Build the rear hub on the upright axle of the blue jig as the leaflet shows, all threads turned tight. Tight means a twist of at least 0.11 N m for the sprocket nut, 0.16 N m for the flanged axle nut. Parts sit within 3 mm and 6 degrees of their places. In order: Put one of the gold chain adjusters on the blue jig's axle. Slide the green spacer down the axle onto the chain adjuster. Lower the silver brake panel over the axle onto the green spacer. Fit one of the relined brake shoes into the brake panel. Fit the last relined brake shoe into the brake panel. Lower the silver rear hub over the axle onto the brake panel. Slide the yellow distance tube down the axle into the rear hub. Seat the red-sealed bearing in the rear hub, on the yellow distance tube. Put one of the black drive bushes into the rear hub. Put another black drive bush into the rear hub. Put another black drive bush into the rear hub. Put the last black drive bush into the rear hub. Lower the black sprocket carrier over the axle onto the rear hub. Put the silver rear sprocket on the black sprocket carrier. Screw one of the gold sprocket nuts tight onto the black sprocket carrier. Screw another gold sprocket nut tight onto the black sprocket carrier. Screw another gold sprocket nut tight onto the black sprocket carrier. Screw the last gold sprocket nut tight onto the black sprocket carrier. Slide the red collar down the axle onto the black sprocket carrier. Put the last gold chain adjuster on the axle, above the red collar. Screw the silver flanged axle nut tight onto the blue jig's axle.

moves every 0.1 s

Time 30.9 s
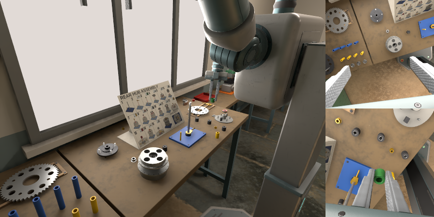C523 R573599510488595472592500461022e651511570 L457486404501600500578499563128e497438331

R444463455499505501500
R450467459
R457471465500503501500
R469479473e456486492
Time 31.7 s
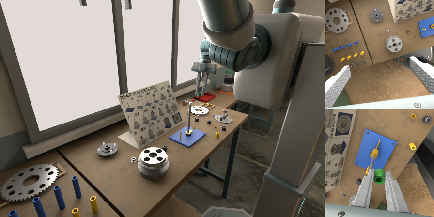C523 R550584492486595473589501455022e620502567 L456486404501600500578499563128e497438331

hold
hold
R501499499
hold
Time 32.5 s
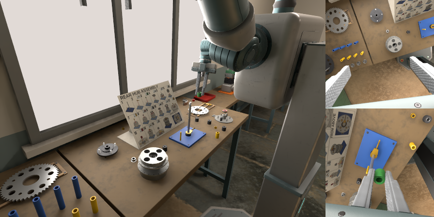C523 R550584492486595473589501455022e620502567 L456486404501600500578499563128e497438331

hold
hold
R492500491
R482501482
R472502473
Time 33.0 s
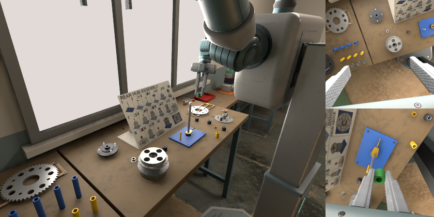C523 R548585490486595473589500455022e616502566 L457485404501600500578499563128e497438331

R467502469e453501485
R470503473e457501484
R478504479
R488506487
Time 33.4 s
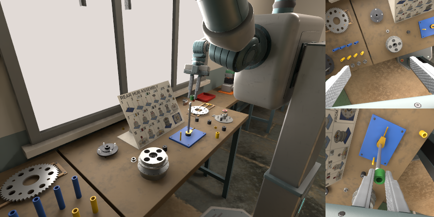C523 R537586481486595473589500455022e602503561 L456486403501600500578499563128e497438331

R496509494
R500510498
R501510500
R501507500
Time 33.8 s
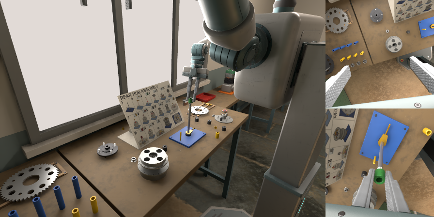C523 R536589479485595473589501455022e599505561 L457485404501600500578499563128e497438331

hold
hold
hold
hold
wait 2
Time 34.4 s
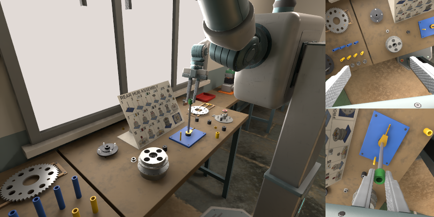C523 R536590479486595473589501455022e599506561 L456486404501600500578499563128e497438331

R502499500
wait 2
R502512500
R502524500
R502537500
R502543501e496529498
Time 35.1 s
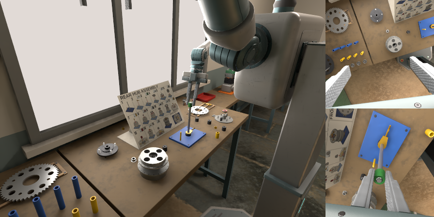C523 R536596479486595473589501455022e599511561 L456486404501600500578499563128e497438331

R502546501
R503547501
R503547501
R502548501
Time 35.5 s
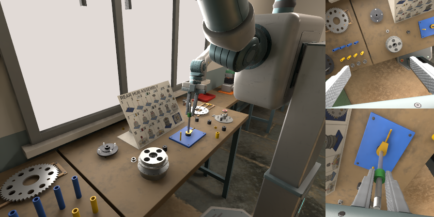C523 R536612479485595472589501455022e598522560 L456486403501600500578499563128e497438331

R502548501e498535494
R502547501e497532493
R502543501e498527494
R502538501
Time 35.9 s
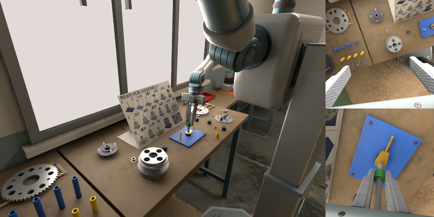C523 R536627479486595472589500455022e598533558 L456486404501600500578499563128e497438331

R502529501
R502521501
R502512501
hold
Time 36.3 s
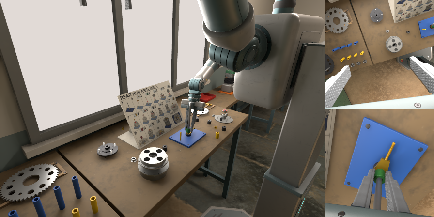C523 R536635479485595473589501455022e598539557 L456486404501600500578499563128e497438331

hold
hold
hold
R502502501500500500514
hold
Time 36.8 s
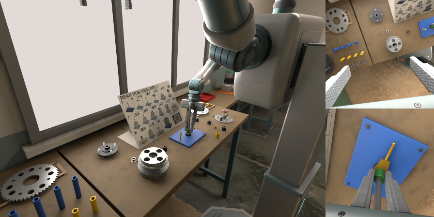C523 R536635479486595473589501455028e598539557 L456486404501600500578499563128e497438331

hold
hold
R502492500500500500510
R504482502
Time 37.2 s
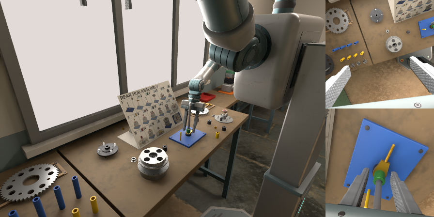C523 R536636480486595473589500455046e598539557 L456486404501600500578499563128e497438331

R509475511
R517475523
R528479537e539473522
R541484547
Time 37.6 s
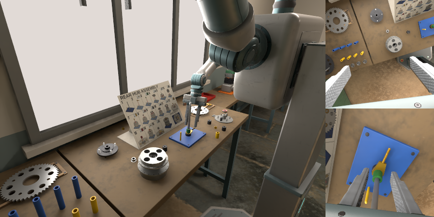C523 R540629486486595473589500455046e605532561 L456486404501600500578499563128e497438331

R551488552
R559492551e575479522
R563494548e579481517
R567495544e580482511
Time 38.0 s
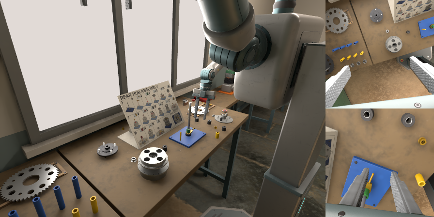C523 R558625502485595472589501455046e628525568 L457485404501600500578499563128e497438331

R568496543e583483506
R569497542e585485500
R568497543e586487494
R567497545e589496486
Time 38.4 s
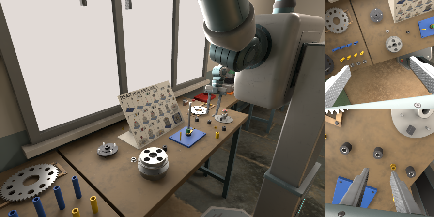C523 R580624516485595472589501455046e657520569 L457486404501600500578499563128e497438331

R564497545e584497481
R559498544e576495479
R551502539e556494481
R540509531
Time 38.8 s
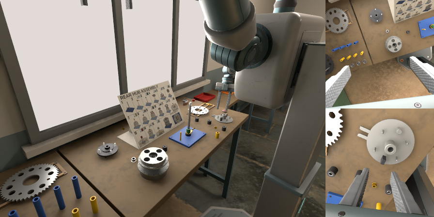C523 R600624531485595472589501455046e683518562 L457485404501600500578499563128e497438331

R527514521
R515517512
R507514505
hold
